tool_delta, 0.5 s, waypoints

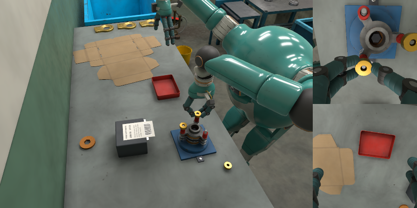R 21 444 888, 0 100 0, 39 0 -92, 126, tips 0 -75 146, 12 74 147, -12 74 147. L 144 593 560, -1 100 -1, -98 -1 -19, 16, tips 0 17 145, 12 -16 146, -12 -17 146. Base. Camera 715, -1 70 72, 100 1 0

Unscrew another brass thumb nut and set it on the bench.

R501500500 L502497499501501364486t500494498i500504499m500504499 B500500500
